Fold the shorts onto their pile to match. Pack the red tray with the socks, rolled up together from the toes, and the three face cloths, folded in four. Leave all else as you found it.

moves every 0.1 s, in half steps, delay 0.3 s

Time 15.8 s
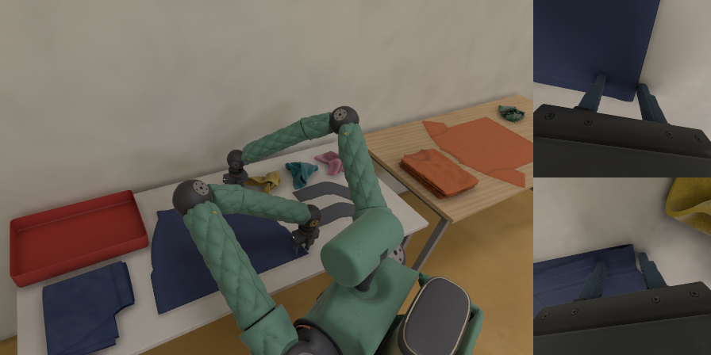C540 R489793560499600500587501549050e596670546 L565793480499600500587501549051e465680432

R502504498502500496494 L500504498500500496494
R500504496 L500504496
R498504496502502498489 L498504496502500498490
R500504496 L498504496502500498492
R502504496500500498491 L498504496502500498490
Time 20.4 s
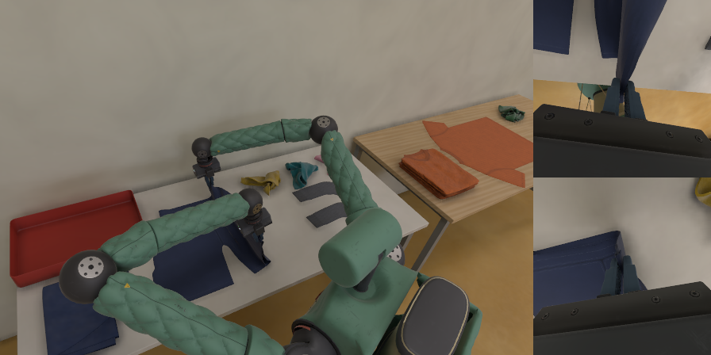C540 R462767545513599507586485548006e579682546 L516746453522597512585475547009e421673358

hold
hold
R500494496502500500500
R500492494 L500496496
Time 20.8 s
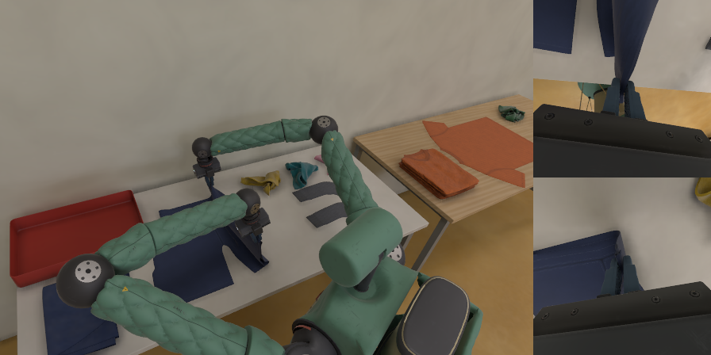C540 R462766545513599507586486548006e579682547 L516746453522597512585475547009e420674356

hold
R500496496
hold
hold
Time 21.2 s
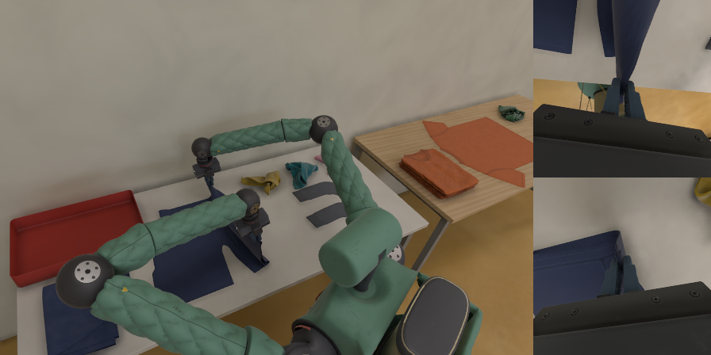C540 R462766545513599507586485548006e579682546 L516746453522597512585475547009e420674355

hold
hold
R504496498 L504498498
R508496502 L506498500 B501501501
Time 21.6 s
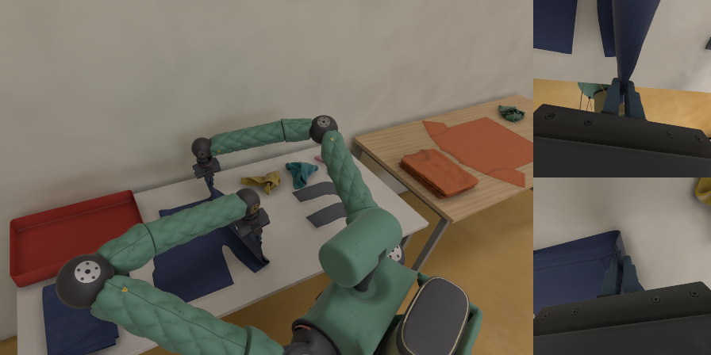C540 R462766545513599507586485548006e578682546 L516746453522597512585475547009e420674355

R512496504 L510498502 B502503502
R514496506500502500500 L512496502 B502504503
R518496508 L514498504502502500500 B502504504
R526496511500502500500 L518496506 B503505505
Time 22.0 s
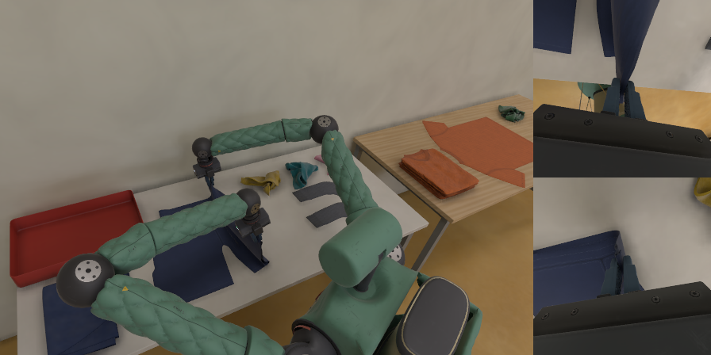C540 R462766545512599507586486548006e579682547 L516746453522597512585475547009e420674356

R530496513500502500500e514518510 L522498509500502500500 B504507506
R534498515 L524498509500502500500 B505508507
R536498517500504498500 L526498511500504500500 B505508507
R540496519 L530496513 B505509508
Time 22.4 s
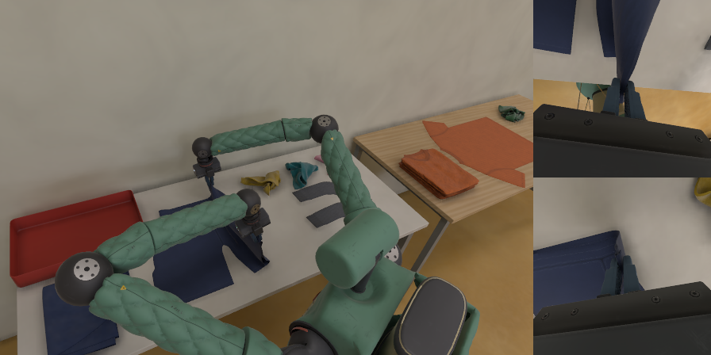C540 R462766545512599507586486548006e579681547 L516746453522597512585475547009e419673357

R545496521500504500500 L534498515500504500500 B505510509
R547496521500504500500 L536498513 B506510509
R549494525500504500500e536514513 L538496515500504500500e513498542 B507511510
R551496525500504500500e536514513 L540496519500504500500 B507512511
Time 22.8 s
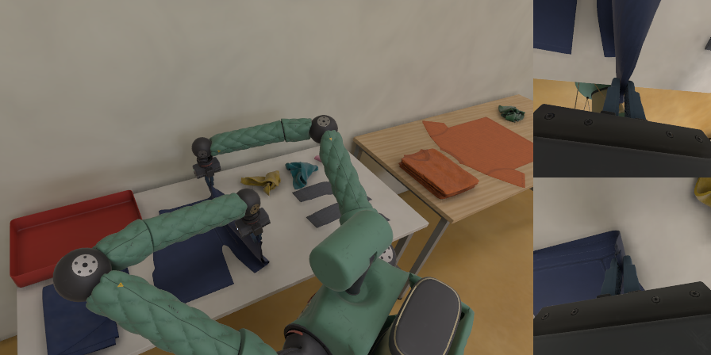C540 R462766545513599507586485548006e579682547 L516746453522597512585475547009e418672358

R555498527502504500500e540514513 L540498519502504500500 B507513511
R557496529502506500500e544514513 L542496519502504500500 B508513511
R561496530e546516513 L546496519500506500500 B508513512
R563494532500506498500e548512511 L547496521500506500500 B508514513
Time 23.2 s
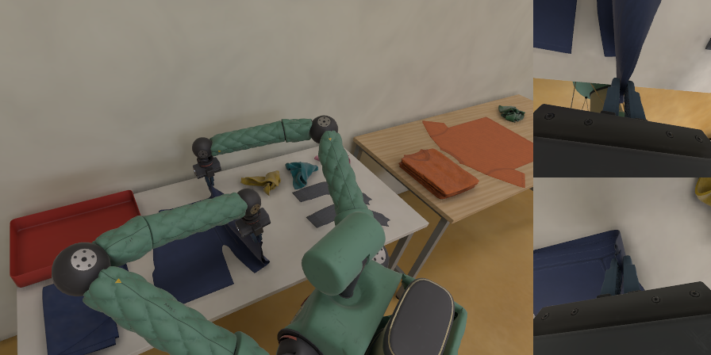C540 R462766545512599507586486548006e579683548 L516746453521597512585476547009e416670360

R565496532500506498500e550514511 L547498521500506500500 B509515513
R563496532500506500500e552516511 L547496521 B509515513
R565496534500504500500e556518511 L549498523500504500500 B509515513
R567496532500504500500e554518509 L549498523502506500500 B509515513
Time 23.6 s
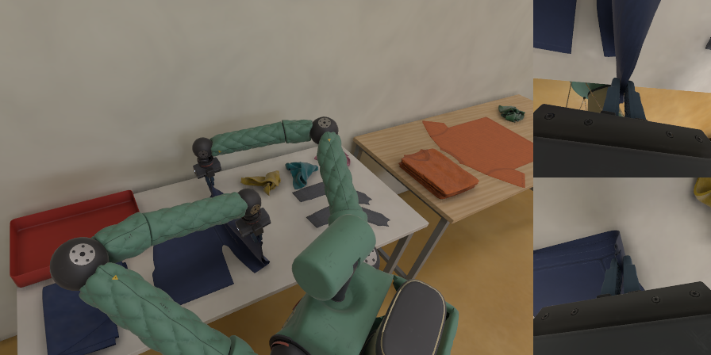C540 R462766545513599507587485548006e579684548 L517746453521597512585476547009e415668362

R569496534500506500500e556520509 L551496523502506500500 B509516514
R567496534500506498500e556518507 L551496523502506498500 B509515514
R567494534502506498500e554522507 L549496521500506498500 B509515513
R569496534500506500500 L549498523500506500500 B509515513
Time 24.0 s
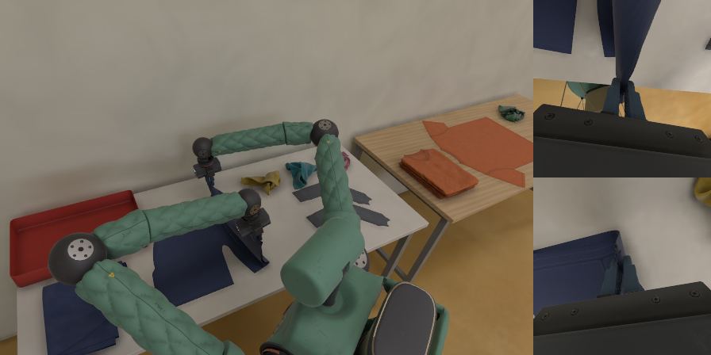C540 R462766545512599507586486548006e580687547 L516746453521597512585476547009e414667364

R569496534500506500500 L549498523500506500500 B509516514
R567496534 L551498521 B509515514
R563496530500504498500 L548496519502504500500 B508515513
R561496530500506500500 L547496521502506500500 B508515512
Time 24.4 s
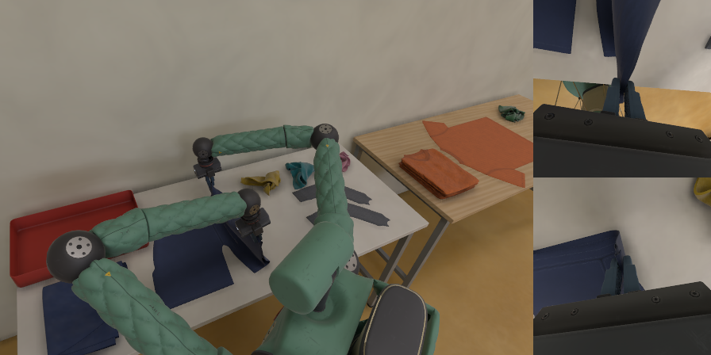C540 R462766545512599507587486548006e581691545 L516746453522597512585475547009e412666365

R561496530502506500500e550532503 L546496519500506500500 B508514512
R559494530502504500500 L544498519500504500500 B508513512
R557498529500504498500 L541498521500504500500 B508513512
R555496527500504498500 L540498519500504500500e527506543 B507512511
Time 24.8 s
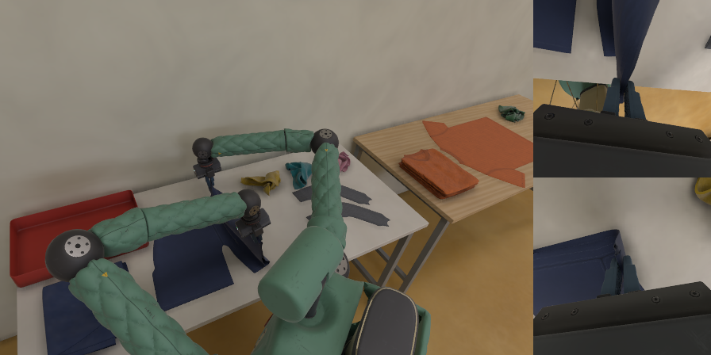C540 R462766544512599507587486548006e581696543 L517746452522597512585475547009e411666366

R551496523500506500500 L538496517502504500500 B507512510
R549494521 L538496515502504500500 B506511510
R545496521500504500500 L534496513500504500500 B506510509
R541496521 L532498513500504500500 B506509508
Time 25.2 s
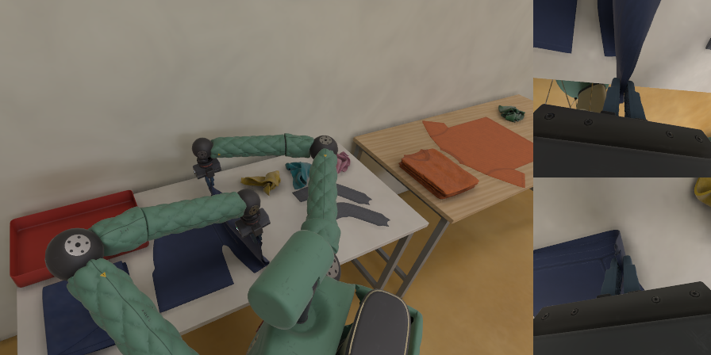C540 R462766545513599507586485548006e581702540 L516746453522597512585475547009e411665366

R538498519500502498500 L528498513 B505509507
R534498515500504498500 L526498511500502500500 B504508507
R532494513 L524496507500502500500 B504507507
R528492511502502500500 L522496507 B504506506
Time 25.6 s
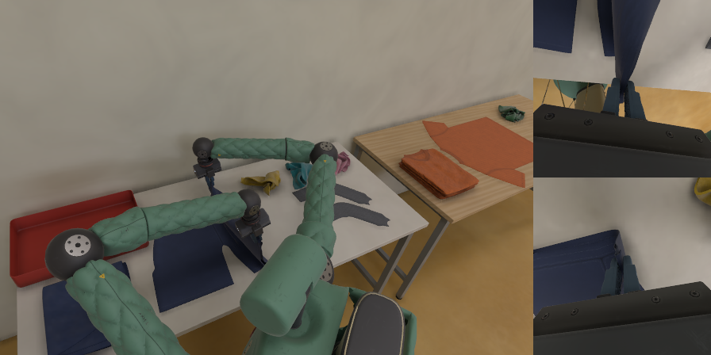C540 R462766545512599507586486548006e582708537 L516746452522597512585475547009e411665366

R522496511 L518498506500502500500 B503505504
R518498508 L512498504 B502504503
R514496504500502500500 L510498502500502500500 B502503503
R510494500 L508496500
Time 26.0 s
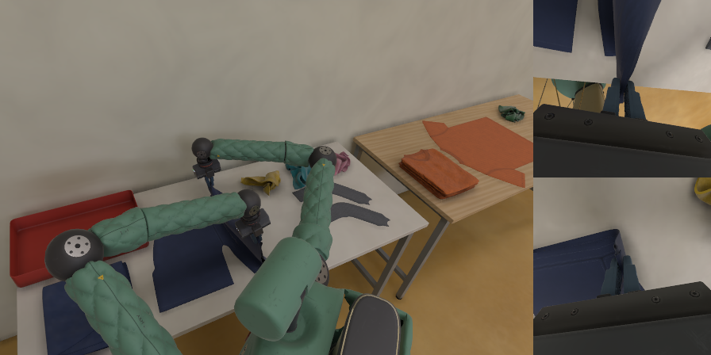C540 R462766544513599507586485548006e581712535 L516746452522597512584475548009e411666365

R506494500 B501501501
R504496500 L504498498
hold
hold
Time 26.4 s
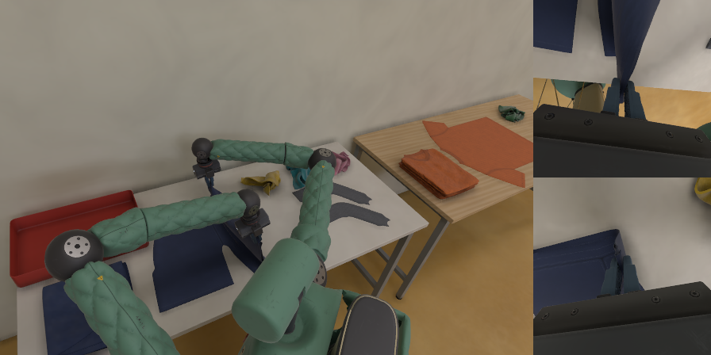C540 R462766544513599507587485548006e581714534 L516746452522597512585475547009e411666365

hold
hold
hold
R476490487502500498500 L474490487502500498500
R455486479502500494500 L447484475504500496500
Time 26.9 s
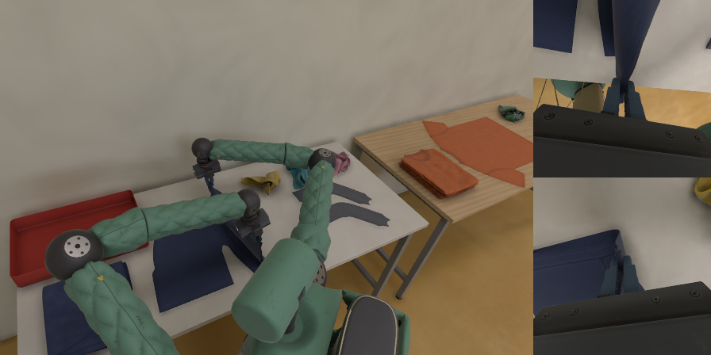C540 R462766544513599507587485548006e581714534 L516746452522597512585475547009e411666365

R447484473504498492500e428434504 L429482464504500492500
R455488475e438444500 L431488460504500492500
R465492477502500498500e446456499 L437494462504500494500
R469496479502502496500 L441498464502500496500
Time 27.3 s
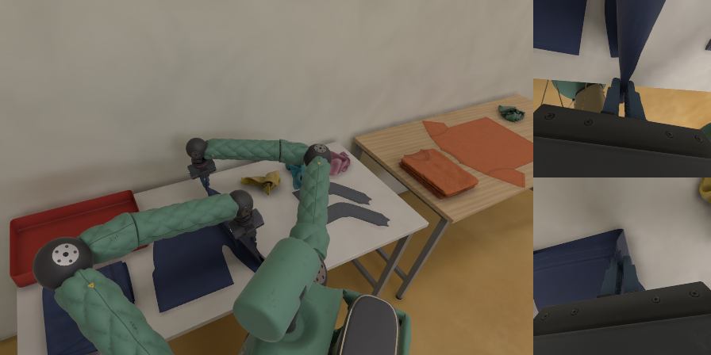C540 R456765542515598508586483548006e575709535 L509744449524596513584473547009e406667360

R469498479502500496500 L441504464502500494500
R465502479502500496500 L437508462504500494500
R463504477502500496500 L435514460504500494500e454544429
R463504477504500496500 L437516460504500494500e460544433
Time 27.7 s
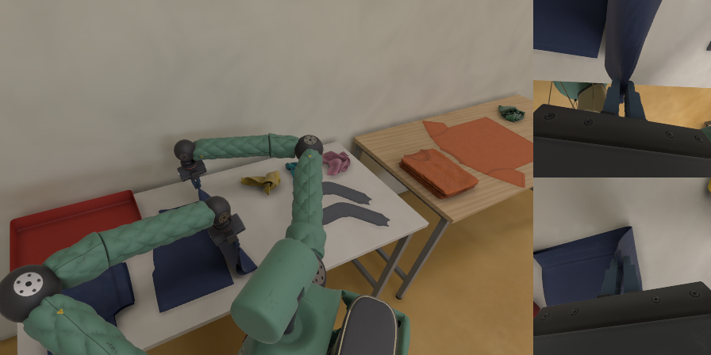C540 R448764538519598510585479547006e565699535 L495744442528595516583467546009e394673345

R467508477e440468492 L441520462502500494500e462550437
R469512479502500498500e436458488 L443524467502500494500e464554437
R471512479502500496500 L445530467502500494500e466558439
R471514479502500496500 L445532467504500494500e466560433
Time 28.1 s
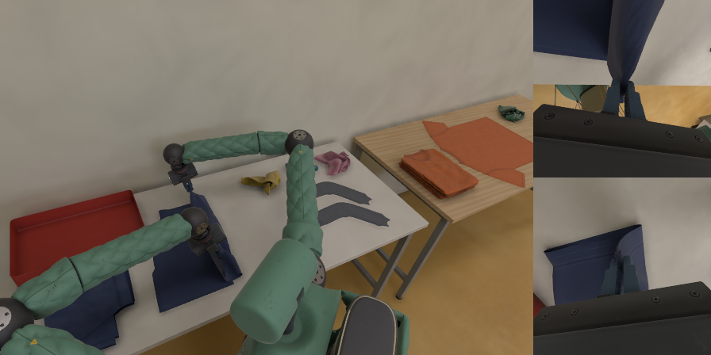C540 R440766533522597512585475547006e554693534 L481747434533592519581462545009e385681330

R469518479502500496500 L445536467504500494500e470562435
R470520481504500496500 L447540467504500494500e476562439
R470522481504500496500 L449546469504500494500e478564439
R472524483502500496500 L451546471504498494500e481564444
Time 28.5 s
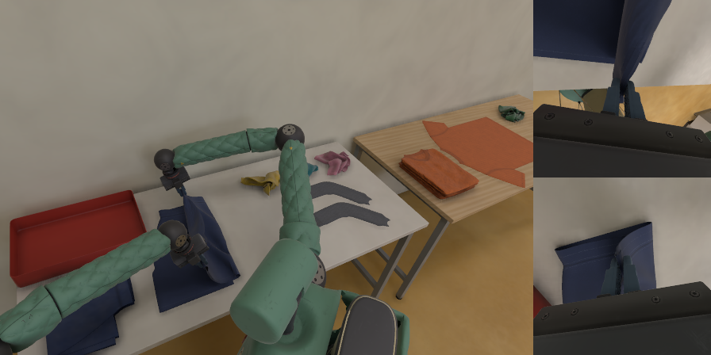C540 R433770530524596513584473547006e544686532 L469754428538590521579457544009e378691316

R474526483502498496500e432482484 L455548471502498494500e483564446
R476526483502500496500e429470478 L455552473502500494500e487564448
R476526483502500496500e431480478 L457556473504500494500e489564450
R478526485502500496500 L461556475504500494500e493562456
